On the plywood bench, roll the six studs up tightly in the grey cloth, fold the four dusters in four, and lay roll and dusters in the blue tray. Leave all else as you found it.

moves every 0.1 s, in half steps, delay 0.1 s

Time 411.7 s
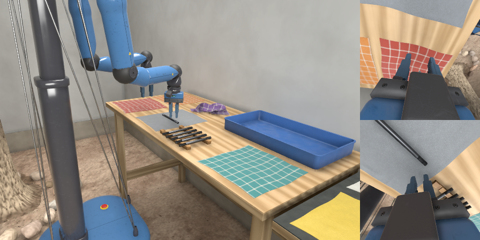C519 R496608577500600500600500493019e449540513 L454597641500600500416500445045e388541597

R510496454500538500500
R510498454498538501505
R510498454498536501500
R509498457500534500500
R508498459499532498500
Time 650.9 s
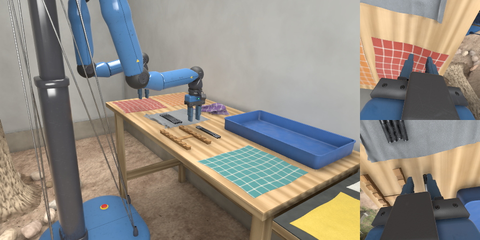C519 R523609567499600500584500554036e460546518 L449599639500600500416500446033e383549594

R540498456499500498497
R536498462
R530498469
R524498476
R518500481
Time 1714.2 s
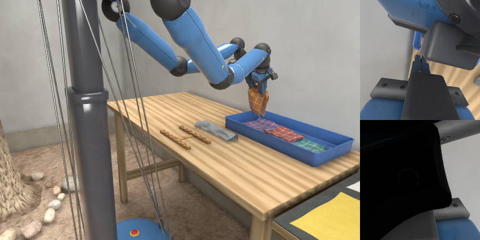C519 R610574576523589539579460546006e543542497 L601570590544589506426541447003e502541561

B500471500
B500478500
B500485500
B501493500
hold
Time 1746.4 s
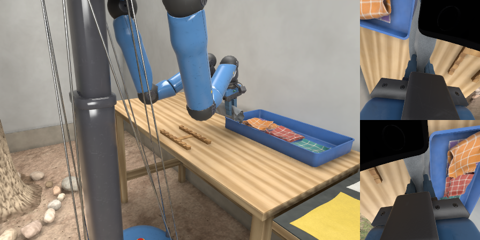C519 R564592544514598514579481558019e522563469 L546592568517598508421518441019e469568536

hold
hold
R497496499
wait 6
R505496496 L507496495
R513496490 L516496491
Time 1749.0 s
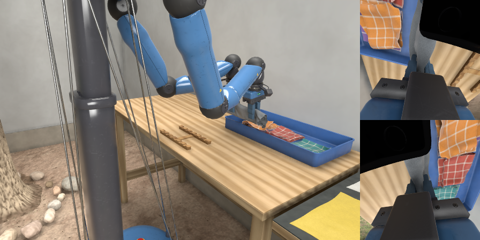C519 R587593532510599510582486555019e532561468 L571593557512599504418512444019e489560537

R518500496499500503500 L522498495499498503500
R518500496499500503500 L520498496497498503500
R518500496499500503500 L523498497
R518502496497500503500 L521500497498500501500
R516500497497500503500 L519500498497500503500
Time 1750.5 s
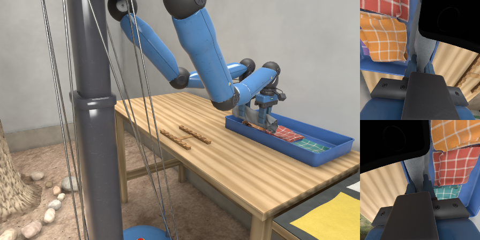C519 R598598530501600504584497555019e542555473 L582598556503600498417502445019e503551539

R497510499497498503500 L500510500
R498512501497500503500 L500512500499498503500
R498512501497500503500 L500512500497498503500
R496512502499498503500 L500512500
R497512499499498503500 L500510500498500501500
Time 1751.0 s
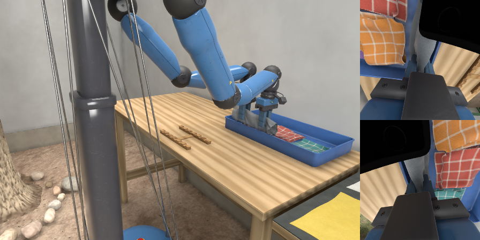C519 R599602530497600501584501555019e543554474 L582602556500600496417497445019e504549540

R496510500499500503500 L499510498499500503500
R497508499499500503500 L500508500499498503500
R497508499499498503500 L500508500
R498506501499498503500 L500506500498498501500
R496504502 L500504500
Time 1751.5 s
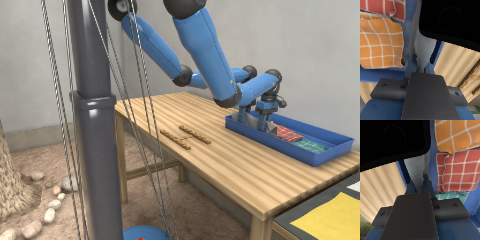C519 R599606530495600500584504555019e544553474 L582606556498600494417495445019e505548540

R496500500
hold
hold
R497498499 L500498500
R498502501 L500500500
R498502501 L500502500
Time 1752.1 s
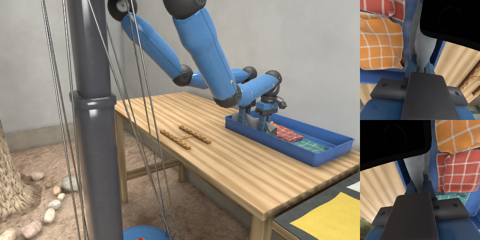C519 R599607530495600500584504555019e544553475 L582607556498600494417495445019e506548541

R498504501 L500504500
R498506501 L500504500
R498504501 L501504502
R498504501 L501504502
R498504501 L500504500
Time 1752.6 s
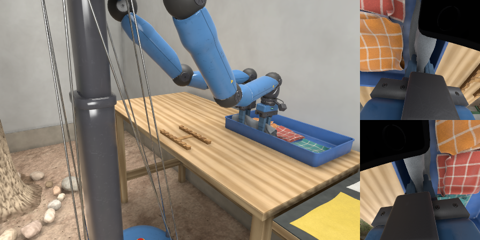C519 R599609530495600500583504555019e544552475 L582609556497600494417495445019e506547541

R498502501 L501502502
R501502502 L503502501
R501502502 L503502503
R501502502 L505500502
R502502504 L506500504
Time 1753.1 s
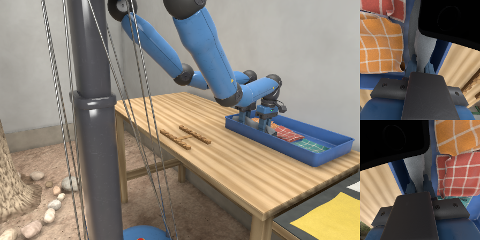C519 R599611531495600500583504555019e545552475 L583611556498600494417495445019e507547541

R504502505 L506500504
R504502505 L506500504
R503500503 L506500504
R503500503 L506500504500500500500
R502502504 L506500504
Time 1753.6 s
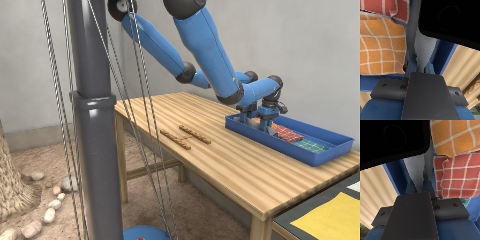C519 R601613532495600500583504555019e547550476 L584613557497600494417495445019e509544542

R502502504 L505500502
R501502502 L503500503
hold
R498502501
hold
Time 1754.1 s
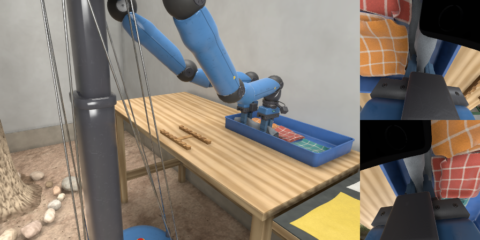C519 R602613533495600499584505555019e548549477 L586613558497600493416494445019e510543542

hold
hold
R497502499504498498500 L500498500504498498500
R497502499505498496500 L499498498505498496500
R495502498505500496500 L497498499506498493500
R495502498505500496500 L497500499506498493500
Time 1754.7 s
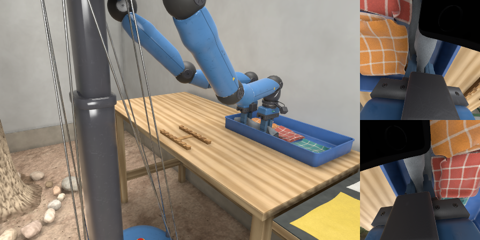C519 R602613532497600501584502555019e547550476 L585613558500600495417497445019e509544542

R495502498504498494500 L497500499506498493500
R495502498504498494505 L497500499504498494504
L499500498503500497500
R496502500503500501510 L499500498502500499510
hold
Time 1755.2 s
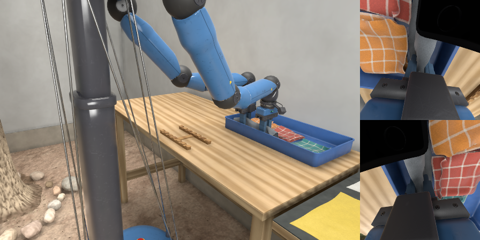C519 R601613532502600504584496555023e543553474 L585613557505600499416504445024e505549540

R499500498500500500490 L498502501500498500490
hold
R500500500
L498500501
hold
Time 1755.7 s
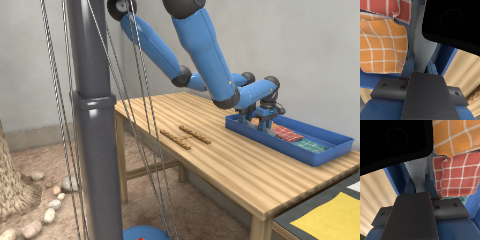C519 R601613532502600504584496554027e543554474 L585613557505600499417503445026e504549540

hold
R499498498500498500495
R497500497 L498500501
R497500497499500503510 L497502499501498502510
R497500497499500503490 L497502499
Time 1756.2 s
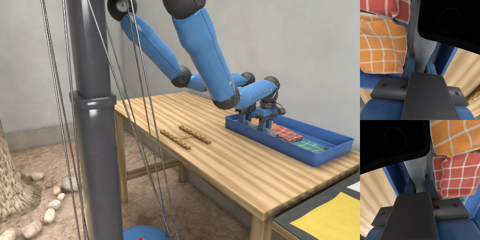C519 R601613532501600504584496555034e543554473 L585613557505600499417503445026e504549540

R497500499498500501493 L497502497499500503503
R497502497 L497502497
R497500497499498503497 L497500499498500501495
R496502495499498503509 L495500498
R494510496499500503518 L497502499
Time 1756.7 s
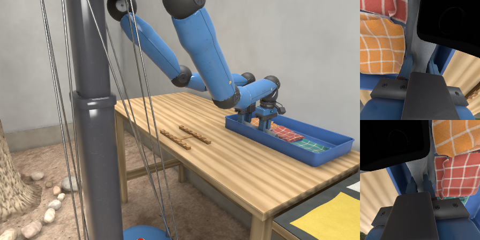C519 R600613532500600504583498555022e543553474 L584614557503600498417501445032e505549540

R497506497499500503500 L497502497499500503507
R497500499499500503503 L497502497499500503508
R497500499 L497500497
R497500497 L497500497498500501500
R497500497498500501500
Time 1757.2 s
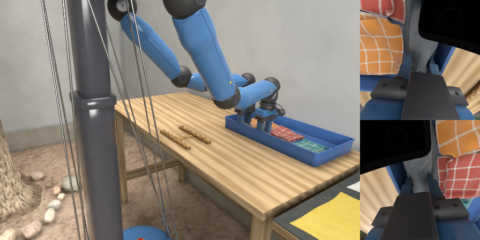C519 R599614531498600503583500555040e543554474 L583614556502600497417500445040e504549540

hold
hold
hold
R500498500
R500496500 L498496501
R500494500 L500494500
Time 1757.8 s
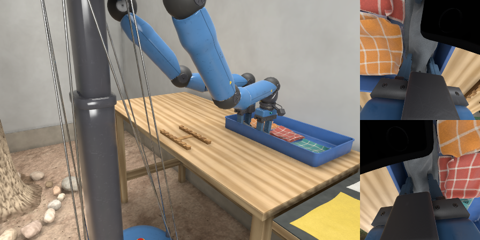C519 R599614531498600502583501555040e543553474 L583614556502600497417500445040e505549540

R501490502 L500490500
R501486502 L502486499
R500484500 L503484501
R500484500 L501482502
R503480501 L501480502
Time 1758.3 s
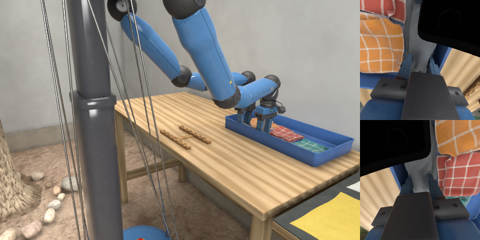C519 R599611531498600502583501555040e543553474 L583612556502600496417499445039e505549540

R503476501502500499503 L503478501502500499503
R503474501501500497500 L503472501
R503470501501500497504 L503470501501500497504
R503466503503500497500 L503466503503498497500
R503464503503500497500 L503464503503498497503
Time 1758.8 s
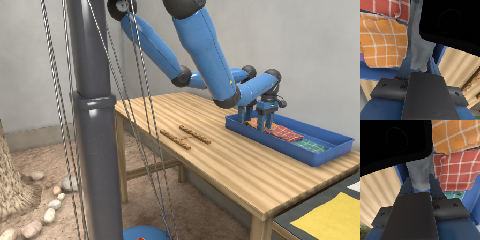C519 R600605531499600503583499555044e544553474 L584605557503600497417501445043e504549540

R503464501501500497500 L503462501503500497500
R503464503503500497505 L503464503
R503468503503500497500 L503466503501500497500
R503470503503500497500 L503468503503500497503
R503474501501500497500 L501474502503500497500
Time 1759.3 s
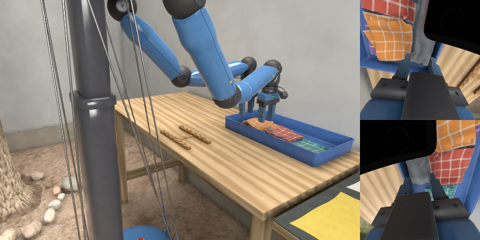C519 R601595532502600506583495555049e544553474 L585595557506600500417505444046e505549540

R500480500501500497500 L502480499
R501488502 L500488500
L500496500
hold
hold
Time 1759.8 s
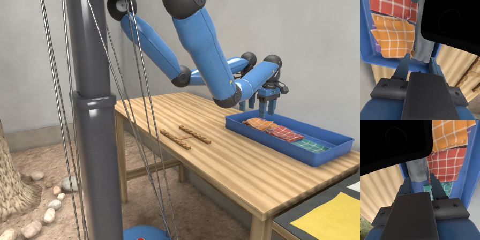C519 R601591532504600507583493555049e544553474 L585590558508600501417507444049e505549540

R502500495503500501500
R504500489503500503503
R507500486507500506500
R508500483510500507505
R509502481511500506500
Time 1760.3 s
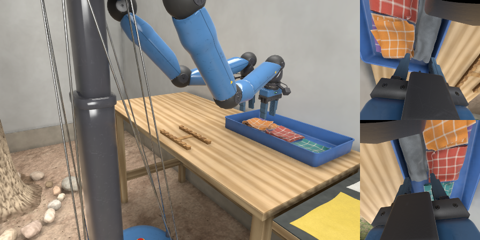C519 R602591531502600510583493555052e545553473 L585591558508600501417507444049e505549540

R511502480512500508500
R512500477512500508500
R513500475513500510504
R515502474515498509500
R516502471515498509500
